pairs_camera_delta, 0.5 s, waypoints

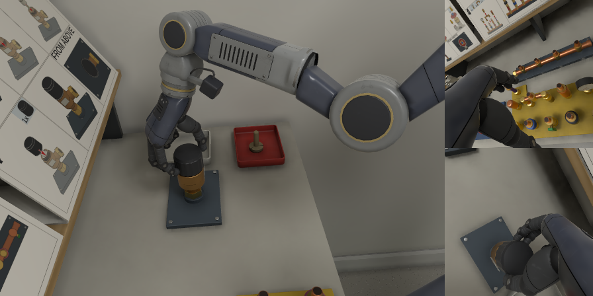R -68 17 709, 35 60 72, -80 59 -11, 53, tips 14 13 124, 24 81 125, 6 81 125, -10 42 57, -22 41 51. L 146 174 289, 6 76 65, 94 -27 23, 96, tips 15 12 123, 21 -106 124, 4 -106 125, -13 -107 122, -28 -104 102. Base. Camera 591, -6 -76 -65

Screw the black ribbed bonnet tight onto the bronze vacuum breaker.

R: position x=+0 y=-1 z=+0 rotation rx=+3.8 ry=+47.6 rz=+39.8 grip=-15 thumb thumb_x=+2 thumb_y=+25 thumb_z=-4 index index_x=-2 index_y=-12 index_z=-2 middle middle_x=+0 middle_y=-11 middle_z=-2 ring ring_x=-1 ring_y=+1 ring_z=-1 little little_x=+0 little_y=+0 little_z=-1 | L: position x=+0 y=+0 z=+0 rotation rx=+0.0 ry=+0.0 rz=+0.1 | base forward=+0 left=+0 turn_left=+0.0
